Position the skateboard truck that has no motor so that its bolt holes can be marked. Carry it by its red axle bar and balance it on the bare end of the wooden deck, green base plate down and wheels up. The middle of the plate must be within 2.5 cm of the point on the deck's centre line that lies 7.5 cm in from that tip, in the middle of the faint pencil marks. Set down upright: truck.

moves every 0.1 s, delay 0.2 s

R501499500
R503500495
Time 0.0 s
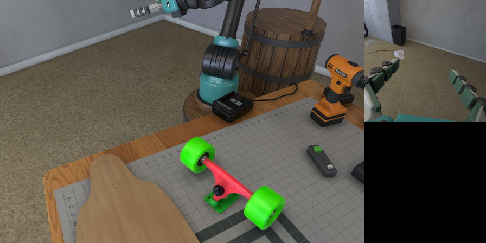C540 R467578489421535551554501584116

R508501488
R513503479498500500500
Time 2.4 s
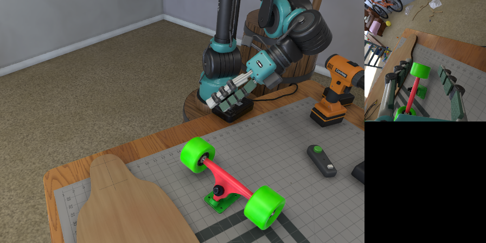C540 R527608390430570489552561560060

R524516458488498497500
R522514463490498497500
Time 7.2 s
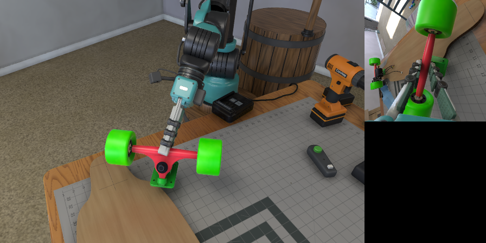C540 R487617367473571435505569572019

R468497509499484502500
R468497508500484502500
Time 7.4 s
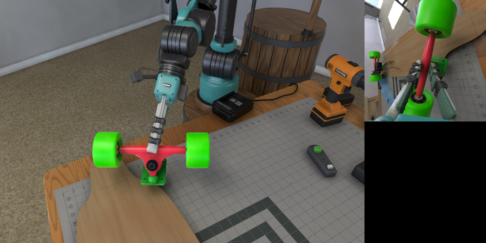C540 R480617369482570431495569572019

R467498508500483501500
R465499509499483501500
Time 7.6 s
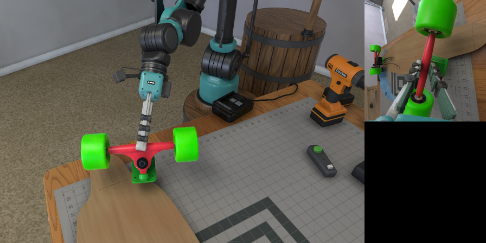C540 R473617370491570430485569571019

R463501510499484501500
R465505510500489501500
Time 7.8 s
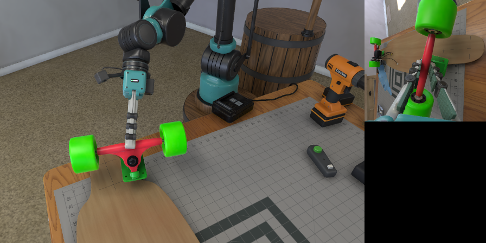C540 R465617372501570429475569568019

R470508508500494500500
R481510505
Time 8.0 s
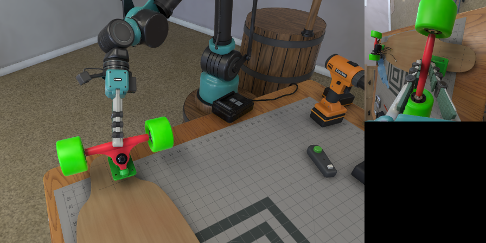C540 R457619374508570429468569565019

R490510503
R497504502500500501500
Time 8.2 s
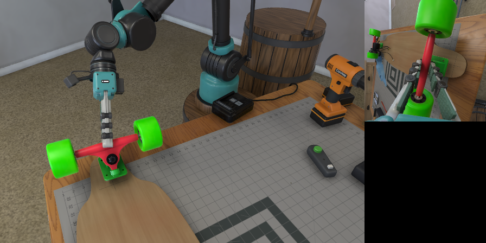C540 R452622375509570429467569564019

hold
hold
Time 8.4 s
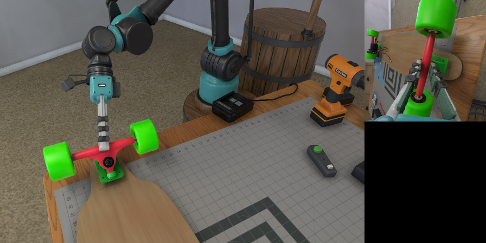C540 R451624375509570429467569564019

hold
R501497501
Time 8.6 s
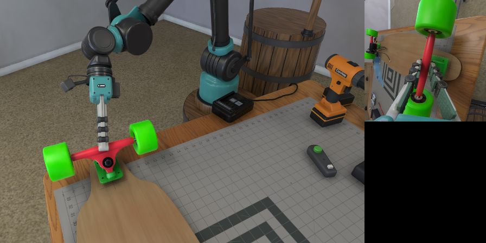C540 R451623375509570429467569564019

R501497501499500499500
R501500501
R501505501
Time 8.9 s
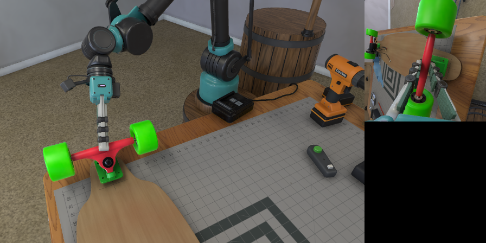C540 R451623375509570429467569564019

R501506501
R501505501
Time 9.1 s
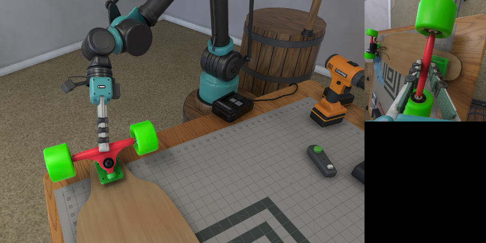C540 R451625375509570429467569564019

R501505501500499500540
R500503500500499500540
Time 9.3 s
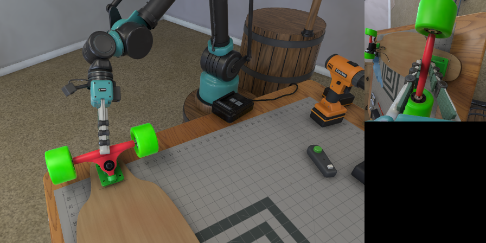C540 R451627375509570429467569564019

R500501501500500500540
R501501501500500501540
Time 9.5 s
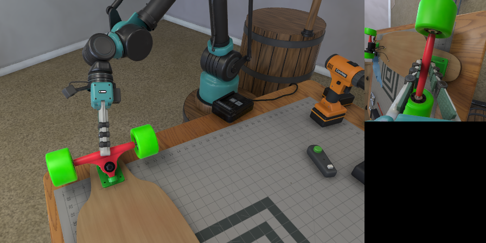C540 R451628375510570429467570564019

R501500501500500501535
hold
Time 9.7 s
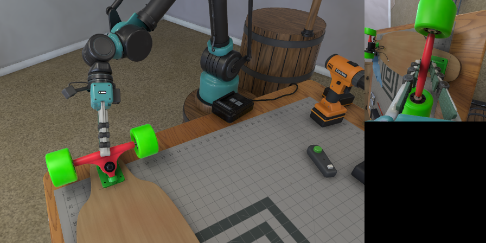C540 R451628375510570429467569564036

hold
hold
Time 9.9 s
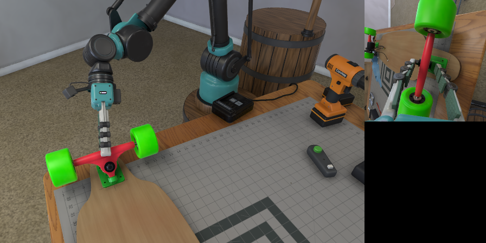C540 R451628375510570429467569564060

hold
R501498500
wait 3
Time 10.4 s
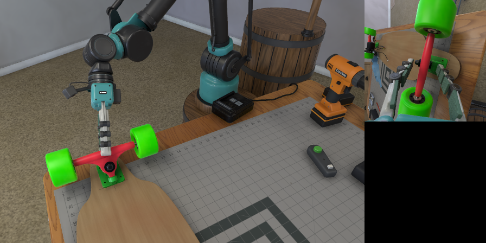C540 R451628375510570429467569564060

hold
hold
R501499500
R502499500
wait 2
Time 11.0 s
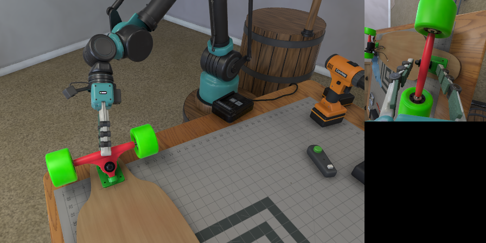C540 R451628375510570429467569564060

hold
R500491508
R499483516
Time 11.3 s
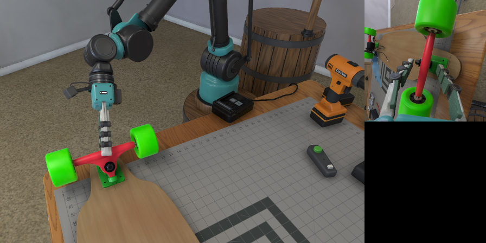C540 R451628375510570429467569564060

R497475523500503500500
R497469526500507500500
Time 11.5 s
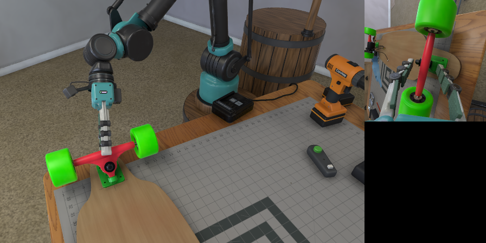C540 R451626377510570429467569564060

R497465525500509500500
R497464522500510500500
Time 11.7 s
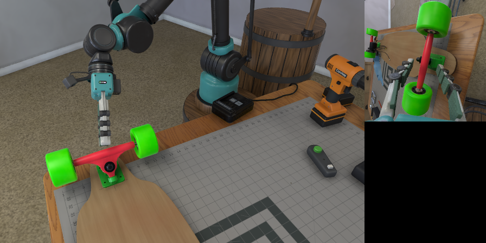C540 R450620382507570429469569565060

R498470518500508500500
R499477514499505500500
